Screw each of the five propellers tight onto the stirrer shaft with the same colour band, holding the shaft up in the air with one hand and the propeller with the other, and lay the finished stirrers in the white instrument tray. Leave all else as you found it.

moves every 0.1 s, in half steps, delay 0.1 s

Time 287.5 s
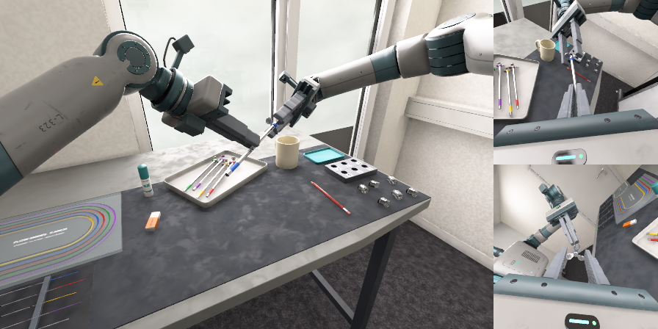C528 R514546385446515417466586537044e609506386 L503549368566562542573459445007e417537270

hold
hold
hold
R509494511 L494498489
R522490531 L489500481
R532488546 L477512488504498503500
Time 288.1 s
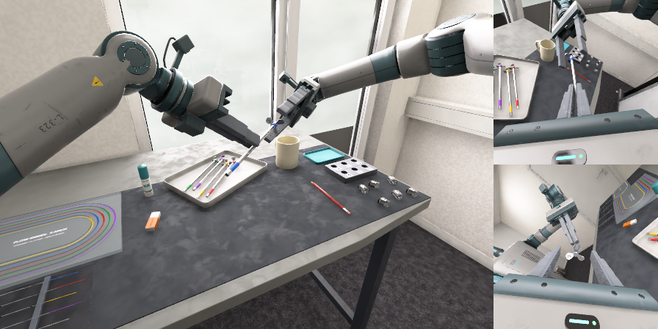C528 R514546385446515417466586537076e608506386 L502549367566561543573459445007e417537270

R534488550 L466528505508496510500
R527490537 L459548541514490517500
L454562578517486527500
R508496507 L457570608521480534500
L460570630521478539500
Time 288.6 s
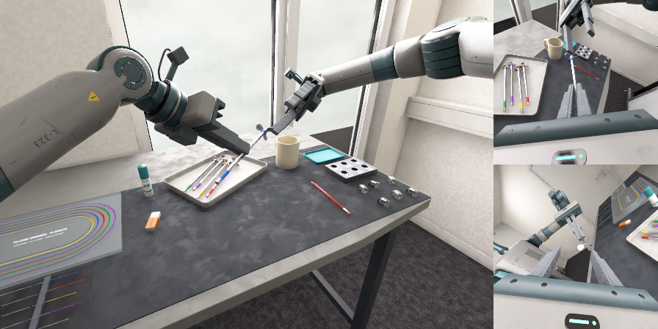C528 R519545394446515417466586537076e606508386 L496555371560564549578468446007e417538268

L464568641520474541500
L469564647517474543500
L475562649513472545500
L480560650513470548500
L485562638509470545500
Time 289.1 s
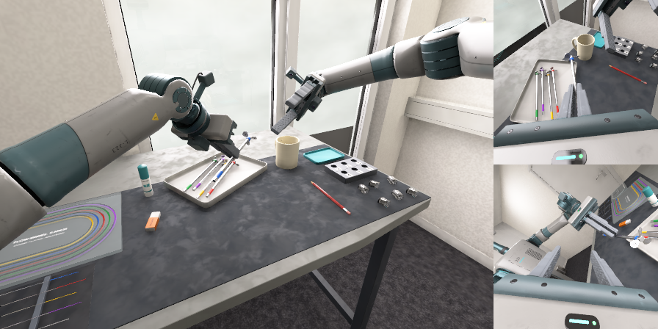C528 R520545394446515417466586537076e606508386 L489569399533570563590496457007e428538282

L492564621507474542500
L495562590504480532500
L500558557
L498544529
L499526510
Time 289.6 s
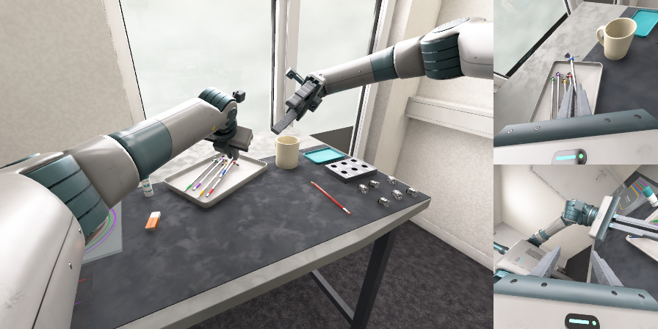C528 R520545395446514417466586537076e606508386 L488582421505573568594521471007e447537298

hold
hold
hold
hold
L501516497
